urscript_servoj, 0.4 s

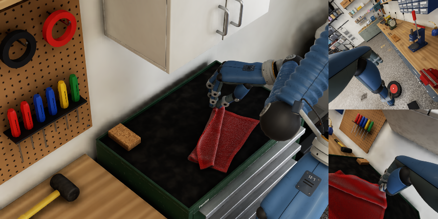R joints 63 -2 -32 136 34 88 78, 188 -674 108, 18 -37 -91, 43 -80 41, 0, tips 27 63 198, 39 84 201, 7 82 200, -22 81 194. L joints 126 4 52 85 92 52 -99, 769 -57 460, 0 0 -100, -100 0 0, 154, tips 26 17 196, 37 -167 198, 7 -168 200, -22 -169 194. Torso joints 613. Camera 1415 229 1418, -54 -51 -67, -70 72 1
servoj([1.0910, -0.0429, -0.5625, 2.3773, 0.5920, 1.5302, 1.3650]) # right
rq_move(255) # right
set_thumb([0.027, 0.063, 0.198]) # right
set_index([0.039, 0.084, 0.201]) # right
set_middle([0.007, 0.082, 0.200]) # right
set_ring([-0.022, 0.081, 0.194]) # right
servoj([2.1936, 0.0643, 0.9124, 1.4793, 1.6098, 0.9110, -1.7316]) # left
rq_move(0) # left
set_thumb([0.026, 0.017, 0.196]) # left
set_index([0.037, -0.167, 0.198]) # left
set_middle([0.007, -0.168, 0.200]) # left
set_ring([-0.022, -0.169, 0.194]) # left
set_torso([0.613])

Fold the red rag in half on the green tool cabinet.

servoj([0.9914, -0.1455, -0.3932, 2.4363, 0.8419, 1.7206, 1.3827]) # right
set_thumb([0.030, 0.095, 0.185]) # right
set_index([0.036, 0.062, 0.192]) # right
set_middle([0.008, 0.072, 0.195]) # right
servoj([2.1941, 0.0629, 0.9121, 1.4796, 1.6078, 0.9104, -1.7285]) # left
